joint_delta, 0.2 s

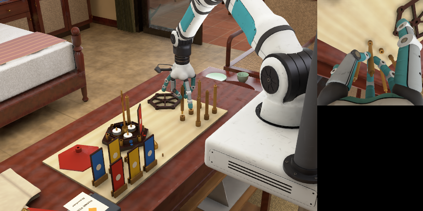R joints 30 57 79 0 44 78, 585 -316 130, 0 0 -100, -31 -95 0, 8, tips 0 -11 146, 92 -30 144, 8 11 146, -7 10 147, -94 -31 143. Torso joints 759. Base. Camera -240 844 875, 56 -68 -49, -78 -62 -4

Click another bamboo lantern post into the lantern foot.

R490457514500530510498t500523483i498501501m488483486r513482485l505502502 B500500500
